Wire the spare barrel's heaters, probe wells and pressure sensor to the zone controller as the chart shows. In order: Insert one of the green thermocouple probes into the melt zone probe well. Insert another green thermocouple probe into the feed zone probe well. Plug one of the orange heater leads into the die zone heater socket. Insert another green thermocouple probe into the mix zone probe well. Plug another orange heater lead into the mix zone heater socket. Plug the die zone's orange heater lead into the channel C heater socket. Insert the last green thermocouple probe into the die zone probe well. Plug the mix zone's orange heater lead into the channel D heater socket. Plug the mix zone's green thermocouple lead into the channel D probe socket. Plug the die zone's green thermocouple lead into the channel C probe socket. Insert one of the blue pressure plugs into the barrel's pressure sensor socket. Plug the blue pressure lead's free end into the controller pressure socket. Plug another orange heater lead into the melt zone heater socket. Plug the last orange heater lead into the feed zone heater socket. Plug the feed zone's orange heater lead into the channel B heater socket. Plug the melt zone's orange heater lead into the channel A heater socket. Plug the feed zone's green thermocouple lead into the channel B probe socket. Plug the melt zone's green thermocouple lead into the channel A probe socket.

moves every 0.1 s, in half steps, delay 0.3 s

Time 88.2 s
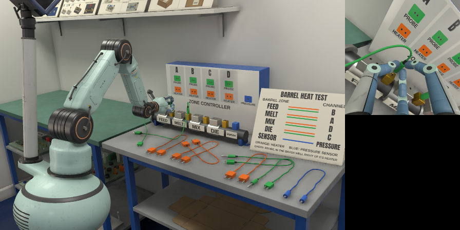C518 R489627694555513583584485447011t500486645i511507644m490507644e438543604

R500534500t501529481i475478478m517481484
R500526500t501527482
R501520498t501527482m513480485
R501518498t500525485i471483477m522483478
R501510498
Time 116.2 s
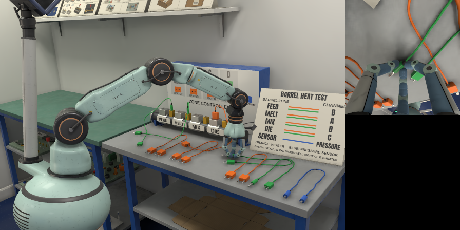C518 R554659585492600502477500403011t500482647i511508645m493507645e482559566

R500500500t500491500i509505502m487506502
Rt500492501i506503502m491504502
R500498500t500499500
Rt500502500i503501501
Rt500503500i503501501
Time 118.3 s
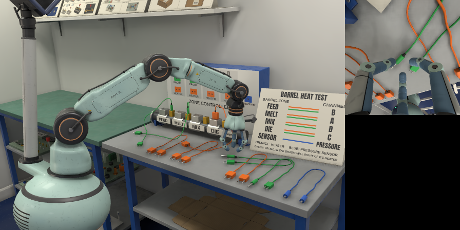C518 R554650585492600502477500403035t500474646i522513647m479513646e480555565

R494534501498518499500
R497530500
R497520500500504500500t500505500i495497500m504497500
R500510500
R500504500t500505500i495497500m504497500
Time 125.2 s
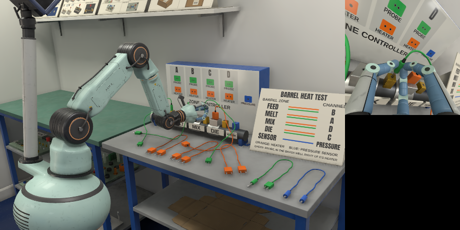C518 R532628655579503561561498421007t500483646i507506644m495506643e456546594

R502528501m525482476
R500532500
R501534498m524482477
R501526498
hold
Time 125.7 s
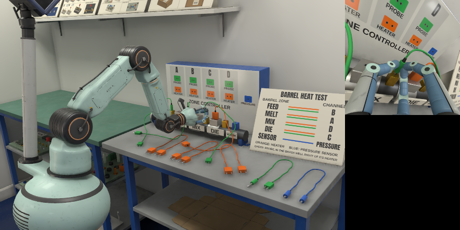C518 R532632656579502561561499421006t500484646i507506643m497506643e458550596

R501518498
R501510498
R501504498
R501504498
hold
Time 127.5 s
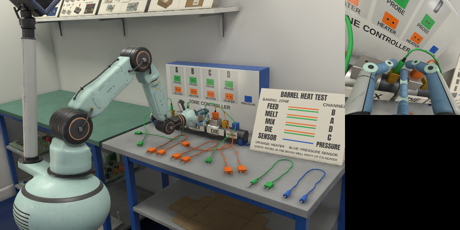C518 R532633655579503561561498421028t500476647i518511646m484512646e458550595

hold
Rt500501500m499499500
Rm501499500
Rm502499500
R498500499m503499500
R494500495m503498500
R485500487m503498499
R468498476m503498499
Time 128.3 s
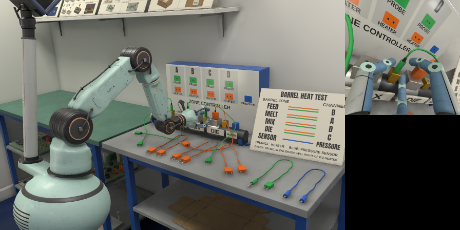C518 R532633656579503561561498421038t500474647i522513647m474514647e458550596

R451498465499500502500
R438496459492500506500
R431494455483498511500
R430492459467494517500
R435490469452490523500m500501500
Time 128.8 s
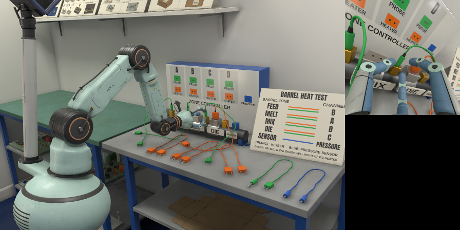C518 R524633649579504561561498421035t500474647i522513647m478512646e455545594

R441490477448486524500
R446490481447482526500
R449490486448478524500
R452490489450476523500
R458490491451474524500
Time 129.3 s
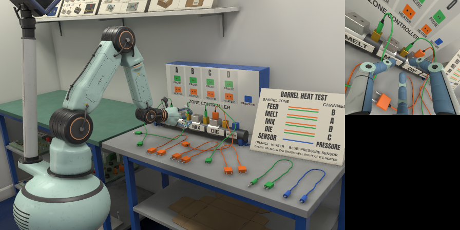C518 R506632640570540559569482430035t500474647i522513647m478513646e439523580

R461490494454472524500
R470492496465478520500
R481494497476484514500
R485496503483486511500
R483496502484486513500
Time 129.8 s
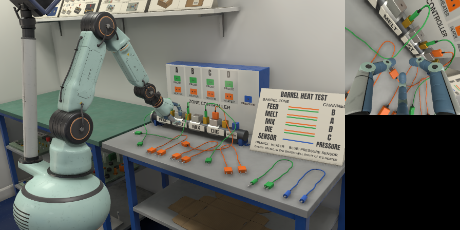C518 R493630637546576547587473458035t500475647i522513647m478513647e428513569

R484496500484486513500
R478496498477480518500
R469494497467468524500
R463492498460462532500
R463492498459458536500
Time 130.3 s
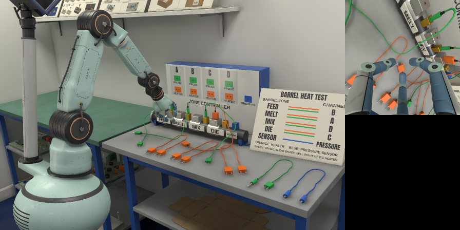C518 R489630637533586539593477472035t500475647i522513647m478513647e428512568

R462492499460456542500
R459492499462454546500
R456494500465454549500
R456494500466454550500
R455496501466452553500
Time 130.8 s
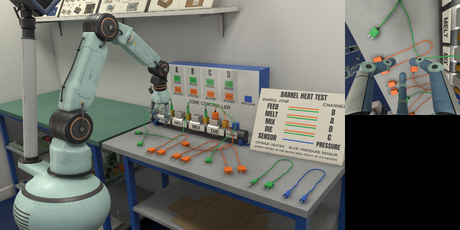C518 R477628635491599508599508515035t500475647i522513647m478513647e435519577

R452496501465454554500
R445496501468458551500
R436494501473464545500
R440494500479472535500
R452494499488482521500
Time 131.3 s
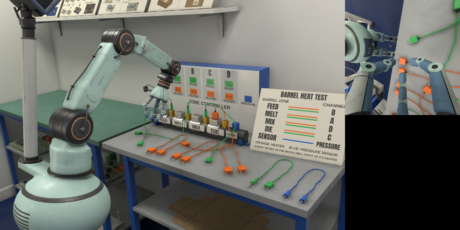C518 R463625634452581466569558542035t500475647i522513647m478513647e445537595

R472496500494490510500
hold
R497502500
R500502500
hold
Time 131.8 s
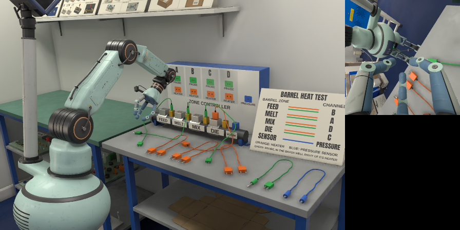C518 R451623633445564447546577545035t500475647i522513647m478513647e444543601

B500499500
B500495500
B501491500
B501486500
B501482501
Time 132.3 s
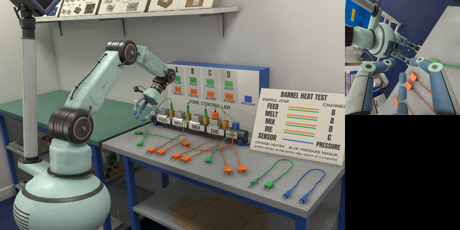C518 R451623633445564447546577545035t500475647i522513647m478513647e444543601

B501479501
B501475501
B502472501
B502469501
B502467500
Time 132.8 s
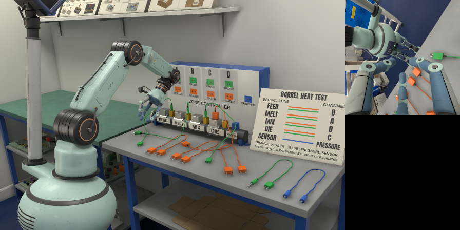C518 R459623627445564447546577545035t500475647i522513647m478513647e452543594

B502464500
B502463501
B502463502
B502463501
B502462501
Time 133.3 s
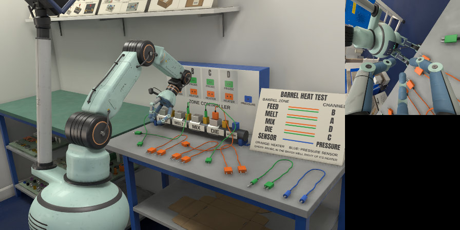C518 R472623616445564446546577545035t500475647i522513647m478513647e463543586

B502462501
B502464501
B502465501
B502467501
B502470501
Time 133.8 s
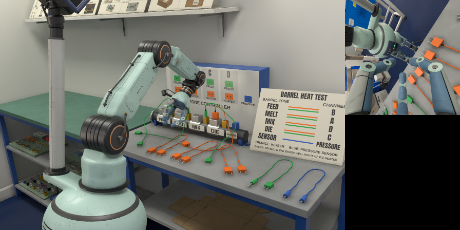C518 R489623603445564446545577545035t500475647i522513647m478513647e482543571

B502473501
B501476500
B501479500
B501483500
B501487501
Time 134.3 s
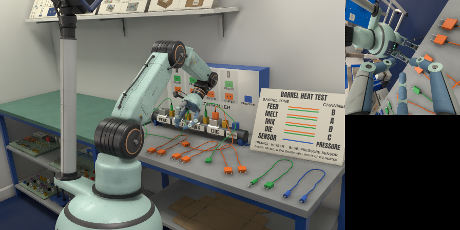C518 R501623593445564446545577545035t500475647i522513647m478513647e494543561

B500492501
B500496500
hold
hold
hold
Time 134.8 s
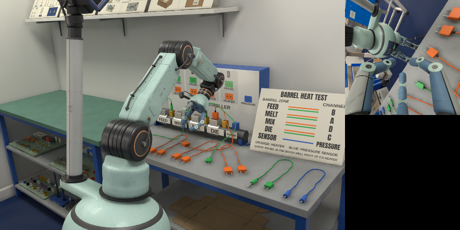C518 R506623589445564446545577545035t500475647i522513647m478513647e499543557

hold
R502512501t500499500i501501500m499500500
R502528501t500494500i505503500m495502500
R504550501
R504570501501502498500t500495500i505502500m495503500
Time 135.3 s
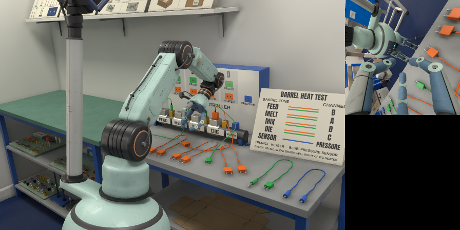C518 R506624589445564446545577545036t500474647i522513647m478513647e499543558

R503582500i503502500
R500582500i502501500
R500566500500500497500t500499500
R498544499498500499500
R498522499
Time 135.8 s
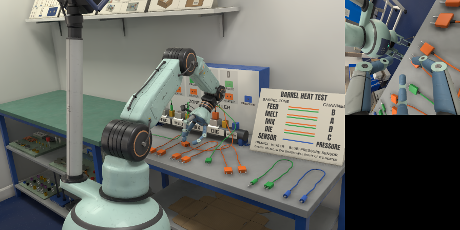C518 R507642589445564446546577545049t500468647i528516647m472516647e503552562

hold
hold
hold
R497512497
R493524496503500500500
R491530495
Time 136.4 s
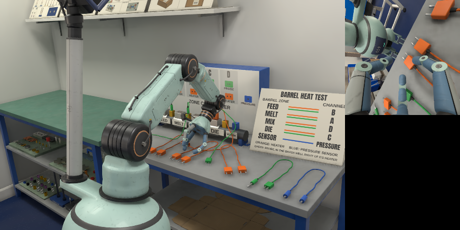C518 R506648589445564446546577544050t500467647i529516647m472516647e503556564

R492530493
R494524495
R495516496t500505500i495497500m504497500
R497510497
R498506499t500505500m504497500
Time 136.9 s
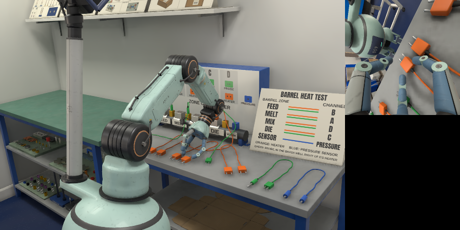C518 R505655588445565447546576545050t500467647i529516647m472516647e504558565

R500504500t500505500i495497500m504498500
R500506500t500505500i495497500m504498500
R500506500t500505500i495497500m505498500
R500504500t500505500i500501500m500501500
Rt500505500i500501500m500501500
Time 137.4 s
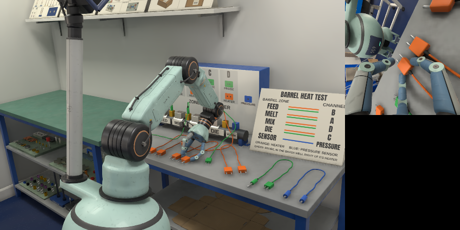C518 R504657587445565447546576545036t500474647i523513647m477513647e504559565

Rt500505500
Rt500505500
Rt500505500
R500502500t500505500
Rt500505500
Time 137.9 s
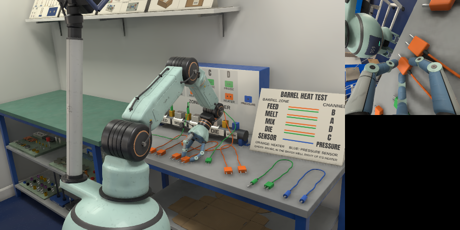C518 R504658587445565447546576545030t500482647i522511647m477512647e504559565

Rt500505500
Rt500505500
Rt500505500
Rt500502500i497500500m502501500
Rt500503498i493497498m507498498
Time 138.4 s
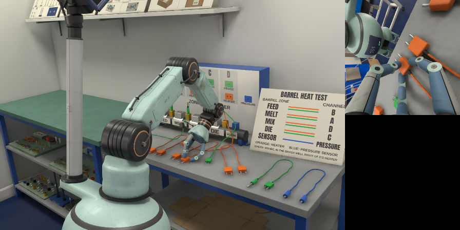C518 R504658587445565447546576545024t500490647i522511647m477511647e504559565

Rt500506495i488495495m512495495
Rt500509494i486494493m514494494
R500502500t500507496
hold
R500500500t500505498
R500498500
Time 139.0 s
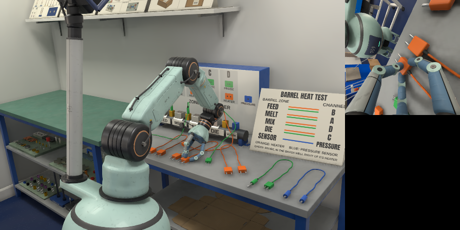C518 R504658587445565447546576545018t500495644i520510646m478510646e504559565

R500492500
R500486500
R500482500
R500476500
R500474500
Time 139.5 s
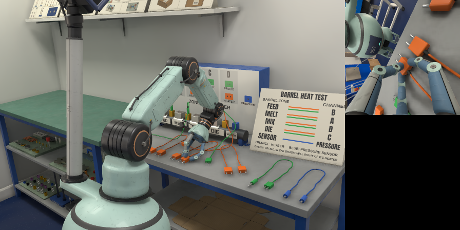C518 R504656587445565447546576545018t500495645i520510646m478510646e504558565

R500484500i486496494m514496494
hold
hold
R496484505503498497500t500506496i483494492m518493492
R491466513507496492500t500514491i473488485m527488485
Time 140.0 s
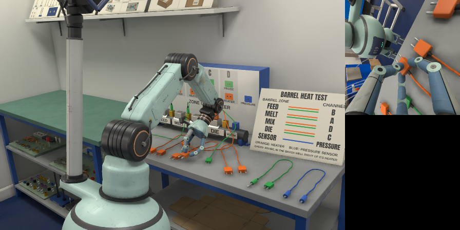C518 R504652587445565447546576545018t500495645i520510646m479510646e503555564

R485442527514490480500t500519487i467485478m533485478
R482424540523486467500t500517489m533485478
R482414555532486456500t500515490i467485478
R486416565539486449500i467485477m533485478
R492424577543488447500
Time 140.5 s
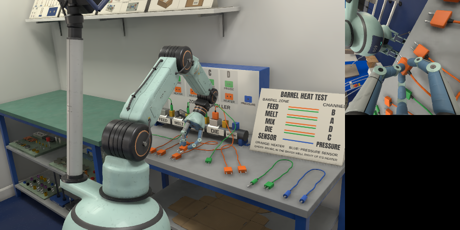C518 R502641593459577451553563556015t500499643i520510646m479510646e495542560

R496434584547490448500i466485477
R504446590549492452500
R510454596551494456500
R516466598551496465500t500514491i466486477m534486477
R521476602550496469500
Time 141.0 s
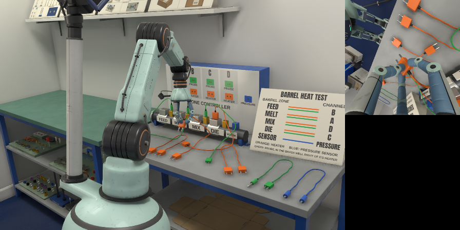C518 R502622616506599486564507577015t500499643i520509646m479510646e478524547

R528486603548498475500
R532500601543498481500
R539512599536498486500t500513492m535486477
R542522592529500491500
R546530579522502493500
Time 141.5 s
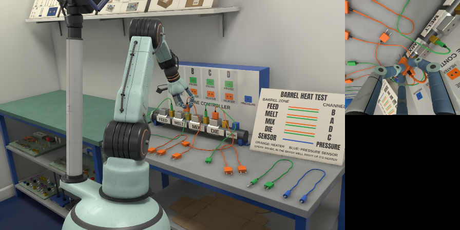C518 R508616644531591528558459571015t500499643i520510646m479510646e475523548

R542532562515502495500
R530526542t500512492i465487476m535486476
R520520523504502498500
R512512508
hold
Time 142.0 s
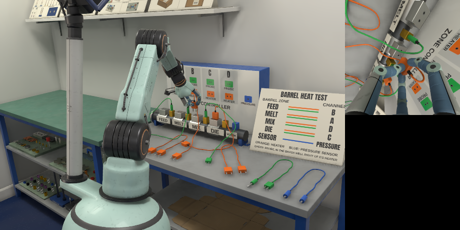C518 R518622663536583542555444562015t500498643i520510646m479510646e479534559

hold
Rt500511493m536487475
R502502501
R502506501
R500510503500498500500t500510494i464486475
R502514504
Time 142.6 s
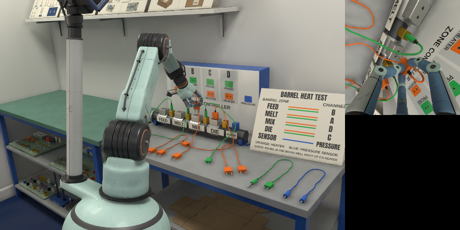C518 R520623664537582543555443561015t500498643i520510646m479510645e479535560

R502518504501498498500
R500518503
R499516502
R500514500t500518487i468483479m531484480
R502512501
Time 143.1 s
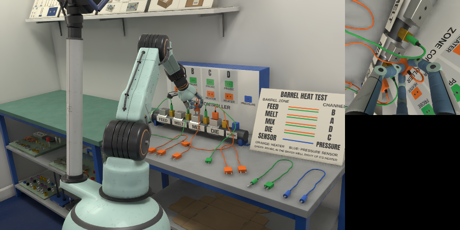C518 R520627665537582544554443562015t500498643i520510646m479510645e480537562

hold
hold
hold
R502512501
R502520501
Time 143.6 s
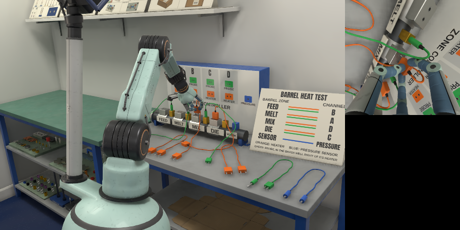C518 R520629665537582544554443561015t500499643i520510646m479510645e480537562

R503526503
R503524503
R503526503
R503528503
hold
hold
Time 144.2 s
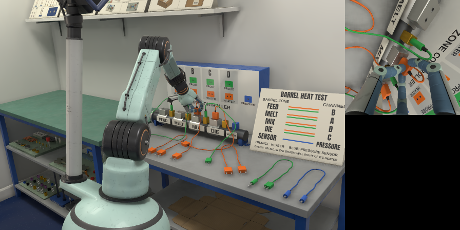C518 R520631665537582545554442561014t500501641i520510646m479510645e480539563

R505514504
R505508504t500513491
hold
hold
R505506504
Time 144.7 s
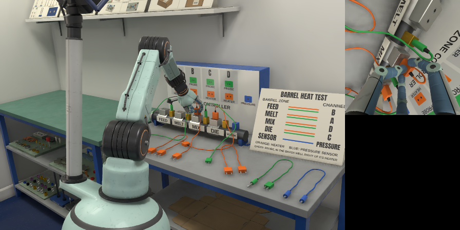C518 R519632665537582544554442561015t500502641i520509646m479509645e480538563

R505504504
Rt500503496i477489486m524490487
R503504503t500482503i494499496m507500497
R503504503t500468505i507507500m494507501
Rt500469506i509509502m492509502
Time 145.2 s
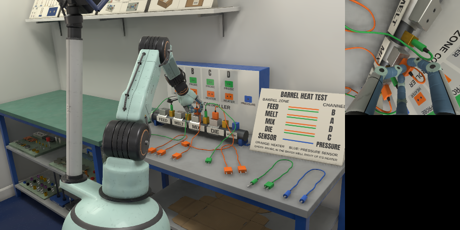C518 R520632665537582544554443561014t500501641i520508646m479508645e480538563

Ri509510502m491510502
Ri508507502m495505501
Ri506505501m499501500
Ri505503500
hold
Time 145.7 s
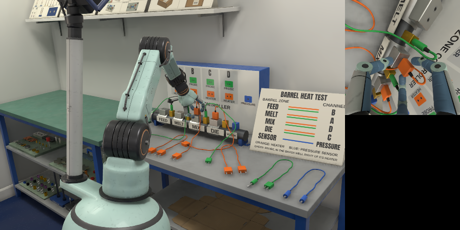C518 R520632665537582544554443561050t500467647i528517647m471517647e480539563

Ri503500500
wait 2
R500492503501500496500i502499501
R500482503502500494500
R499476504505502494500i501499500
R499476504507502492500t500506500i496497500m505497500
R500480503505502494500i495497500
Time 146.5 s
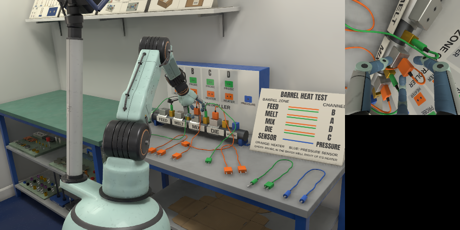C518 R520631666538581545553441561052t500467647i530518647m471517647e480538562

R502484501504502495500t500506500i494497500
Rt500506500i494497500m505497500
R500498500501500498500t500506500i494497500
Rt500506500i494497500m505497500
Rt500506500i494497500m505497500
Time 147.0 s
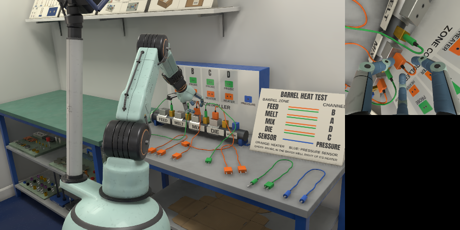C518 R520625667543577548551436558040t500473647i526514647m476514647e478536561

Rt500506500i494497500m505497500
R500500500t500506500i494497500m505497500
Rt500506500i494497500m505497500
Rt500506500i494497500m505497500
Rt500502499i494496499m505497499
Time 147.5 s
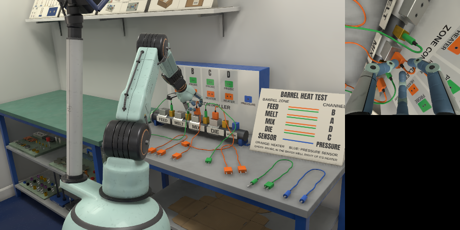C518 R520625667543577548551436558021t500483647i517510647m483510647e478536561

Rt500500499i494496499m505497500
Ri494497499m505497500
Ri495497500m501500500
Rt500506498i493496496m507496496
Rt500507497i492496495m509495495
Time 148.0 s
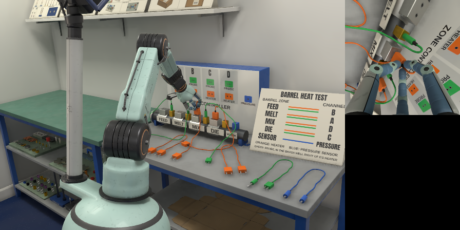C518 R520625667543577548551436557008t500487647i509505647m489506647e478536561

R502508501
R502516501
R502522501
R502526501
R502530501t500501500i492494495m509494495
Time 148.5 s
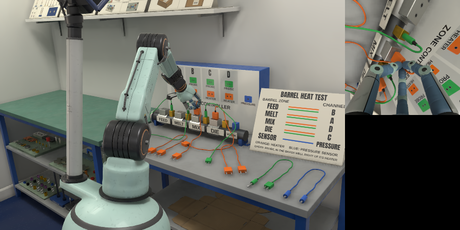C518 R520625667543576548550436557003t500491645i507504647m490506647e478536561

R503534503497500500500t500502499i491493494m510493494
Ri490492494m512492493
Rt500503499i489491493m513491493
R505522504i488490492m514491492
R505516504t500504498i487490491m515490491
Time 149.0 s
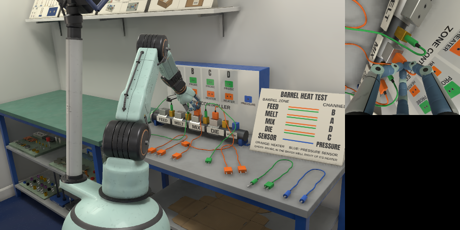C518 R520627666543576549550435557003t500494643i507507646m490507647e478537562

R505506504t500505498i486489491m516489491
R503498503t500506497i485488490m517489490
R503498503t500505498i487491492m515491492
Rt500501500i492496496m508496496
Rt500501500i493497497m507498497
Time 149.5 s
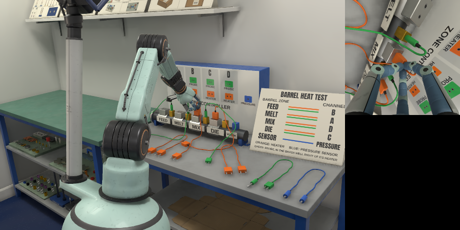C518 R520627666543576548550435557002t500494644i507506646m490506647e478536562

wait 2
Rt500495501i500501498m501502498
Rt500483502i512508500m489508500
Rt500478502i520513501m482513501
Rt500481501i520512501m481513501
Rm488507500
